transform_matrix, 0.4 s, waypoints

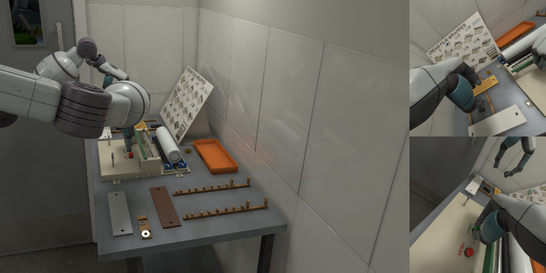R 642 224 857, 0 0 -100, -1 100 0, 3, tips 22 41 153, 24 73 155, 9 56 78. L 623 473 971, 0 0 -100, -100 -1 0, 41, tips 21 -28 153, 33 -89 154, 9 -89 154. Base. Camera 523 -1140 1476, 28 88 -39, 96 -28 5
right matrix: -1.000 -0.010 0.003 0.642 -0.010 1.000 -0.004 0.224 -0.002 -0.004 -1.000 0.857; gripper: 0.003; thumb: 0.022 0.041 0.153; index: 0.024 0.073 0.155; middle: 0.009 0.056 0.078
left matrix: 0.013 -1.000 -0.003 0.623 -1.000 -0.013 0.002 0.473 -0.002 0.003 -1.000 0.971; gripper: 0.041; thumb: 0.021 -0.028 0.153; index: 0.033 -0.089 0.154; middle: 0.009 -0.089 0.154
base: 0.000 0.000 0.000

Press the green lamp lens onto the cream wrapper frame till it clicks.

right matrix: -1.000 -0.010 0.003 0.642 -0.010 1.000 -0.004 0.224 -0.003 -0.004 -1.000 0.848; gripper: 0.000; thumb: 0.022 0.049 0.151; index: 0.025 0.065 0.153
left thumb: 0.021 -0.027 0.153; index: 0.033 -0.088 0.154
